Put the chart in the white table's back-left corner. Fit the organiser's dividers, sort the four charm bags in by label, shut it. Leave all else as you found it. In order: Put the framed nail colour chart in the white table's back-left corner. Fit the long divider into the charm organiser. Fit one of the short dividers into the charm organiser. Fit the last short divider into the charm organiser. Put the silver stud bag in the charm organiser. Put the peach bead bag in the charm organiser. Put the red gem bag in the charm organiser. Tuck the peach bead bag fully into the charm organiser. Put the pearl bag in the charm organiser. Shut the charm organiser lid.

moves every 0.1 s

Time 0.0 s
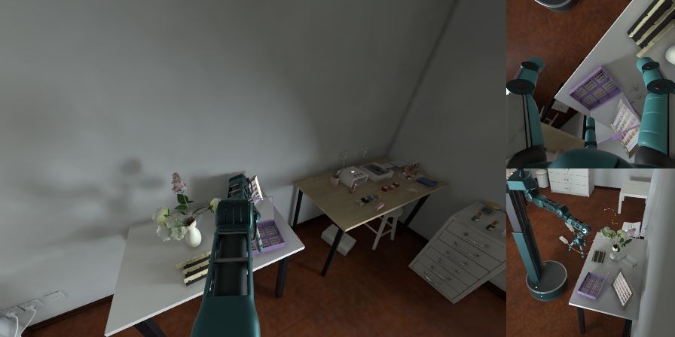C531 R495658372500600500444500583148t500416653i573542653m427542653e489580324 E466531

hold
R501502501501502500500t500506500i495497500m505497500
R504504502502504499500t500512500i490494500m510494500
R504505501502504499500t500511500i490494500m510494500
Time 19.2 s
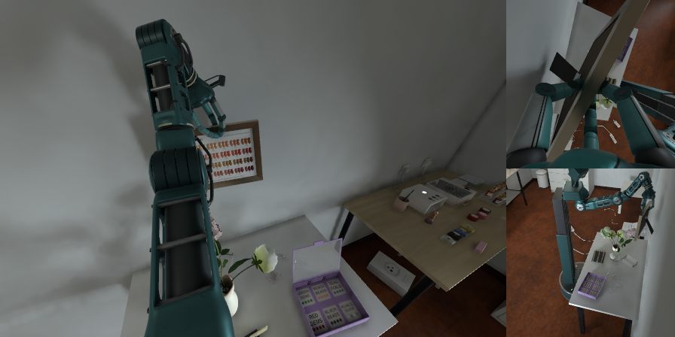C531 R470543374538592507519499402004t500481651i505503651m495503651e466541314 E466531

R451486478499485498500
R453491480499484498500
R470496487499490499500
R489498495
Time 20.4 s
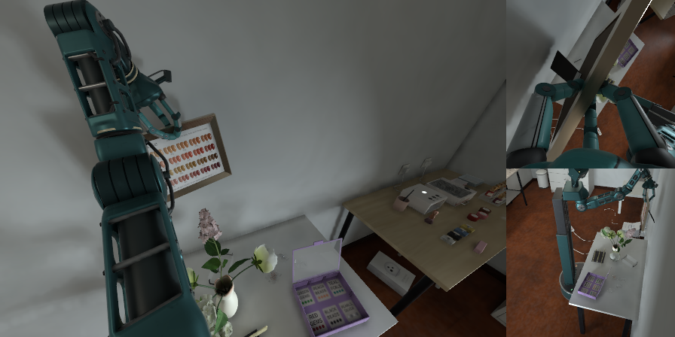C531 R442541363538591518549497413004t500481651i505503651m495503651e449543306 E466531

R453525483499486497500
R458532486499487497500
R465537488498490497500
R471542489498493497500
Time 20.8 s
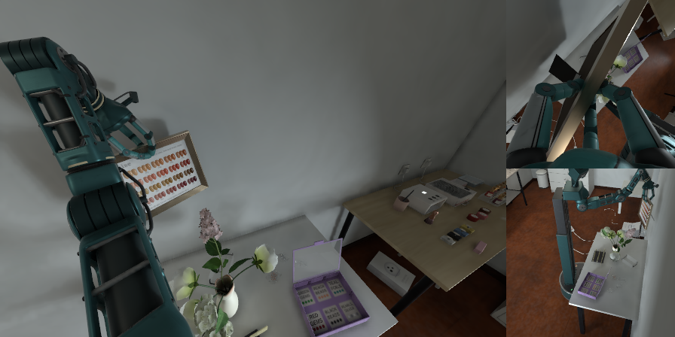C531 R424555357538589524564493424004t500481651i505503651m495503651e439556302 E466531

R475546490497495497500
R478548490497496498500
R481549491496497498500
R483550491496498498500
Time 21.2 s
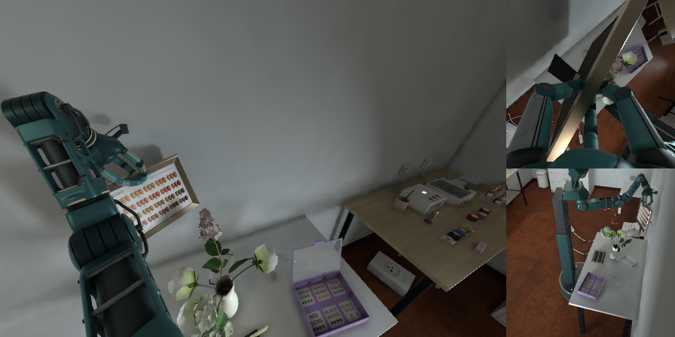C531 R414575353540589522569487429004t500481651i505503651m495503651e433573299 E466531

R485550491497498498500
R487551491497499499500
R488551491497499499500
R488551492498499499500
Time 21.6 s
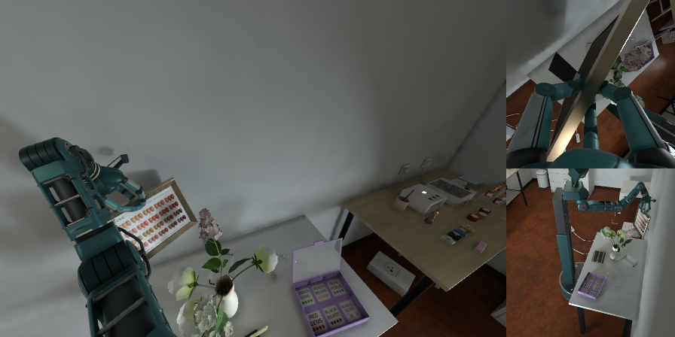C531 R408597350542589519570482431004t500481651i505503651m495503651e432588295 E466531

R488551491498498499500
R489551490498498500500
R490551490
R491552490499498501500
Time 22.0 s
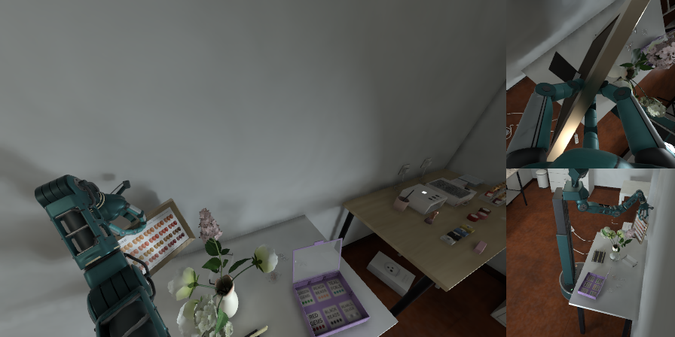C531 R404620346542589517571480433004t500481651i505503651m495503651e434603290 E466531

R491550490
R492549490499498501500
R493545491500498501500
R495541492500498501500
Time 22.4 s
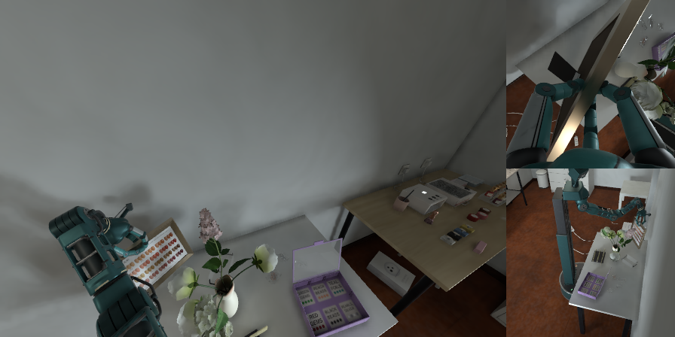C531 R400641342540590518573480435004t500481651i505503651m495503651e437615284 E466531

R496534495500498501500
R498527497
R500517499
hold
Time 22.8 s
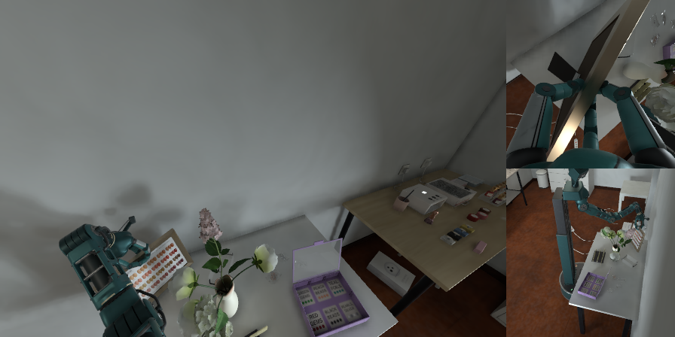C531 R399653341540590518574480436004t500481651i505503651m495503651e439620281 E466531

hold
hold
hold
hold
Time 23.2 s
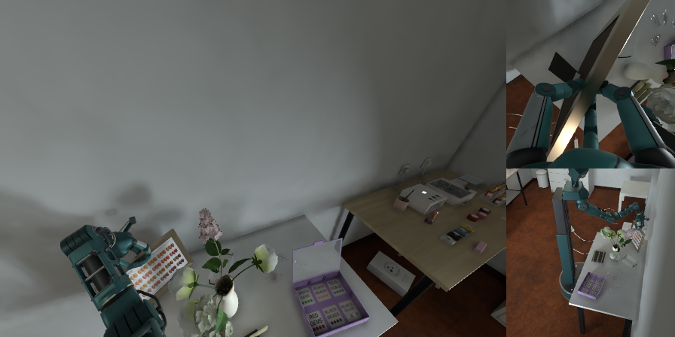C531 R399654341539590518575480436004t500481651i505503651m495503651e439620281 E466531

R501498499
hold
hold
hold
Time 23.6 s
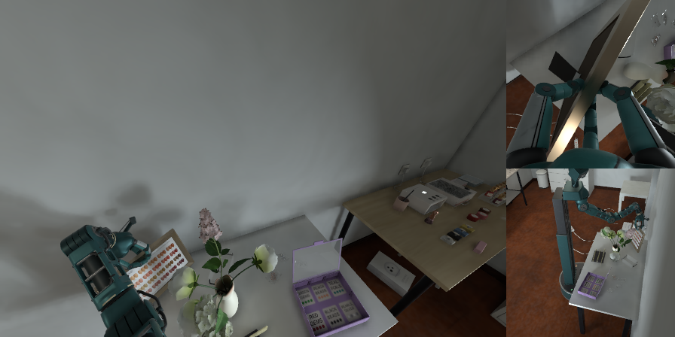C531 R399654341539590518575480436004t500481651i505503651m495503651e439621281 E466531

R499502504499500499500
R498505509497500497500
R497506511497500496500
R497506511497499497500
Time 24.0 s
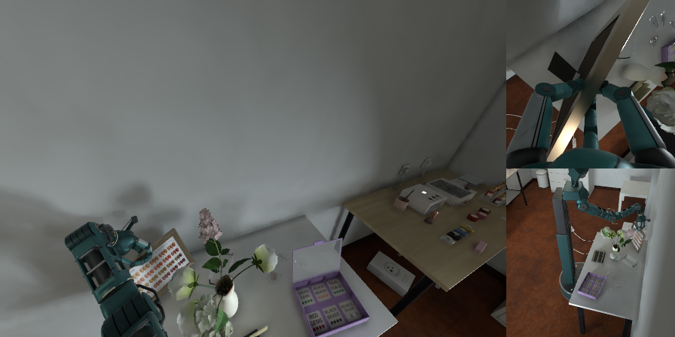C531 R399656344543589515574476437004t500481651i505503651m495503651e437616284 E466531

R497506511497499497500
R497505511497500497500
R497505510498500497500
R498505508498499497500
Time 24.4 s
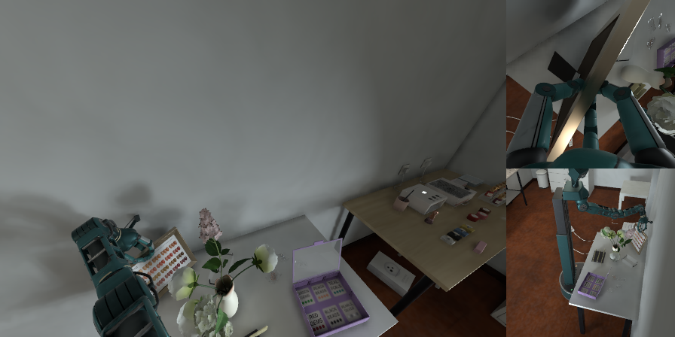C531 R398659348547587512573469438004t500481651i505503651m495503651e434606288 E466531

R499502504
hold
R502499499
hold
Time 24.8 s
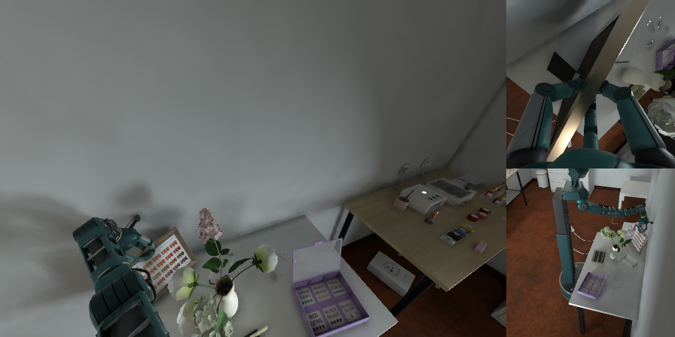C531 R397660349548587512573468439004t500481651i505503651m495503651e434604289 E466531

hold
hold
hold
R500499499500501500500t500522488i476486479m524486479
